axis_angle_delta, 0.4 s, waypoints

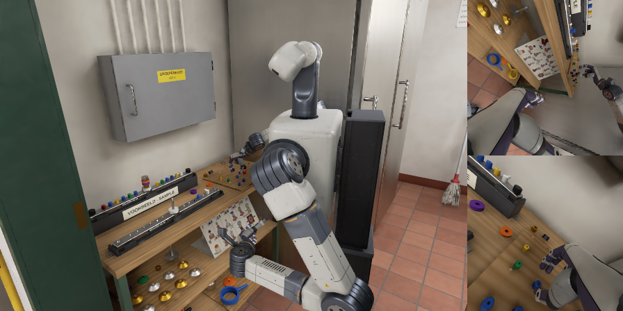R 483 -485 58, 11 -3 -99, 97 -22 11, 32, tips 15 24 124, 24 71 125, 6 71 125, -10 40 67, -21 39 60. L 215 -46 53, -29 -92 25, -64 38 66, 96, tips 15 12 123, 21 -106 124, 4 -106 125, -13 -107 122, -28 -104 102. Base. Camera -86 813 662, 38 -86 -34, -92 -39 -4

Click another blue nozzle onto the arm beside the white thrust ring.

right position: -0.1 -1.0 -0.2; rotation: 0.03 -0.15 0.99 3.5; gripper: 3.2; thumb: 0.0 0.0 0.0; index: 0.0 0.0 0.0; middle: 0.0 0.0 0.0; ring: 0.0 0.0 0.0; little: 0.1 0.0 0.0
left position: 0.0 0.0 0.0
base: 0.0 0.0 0.0
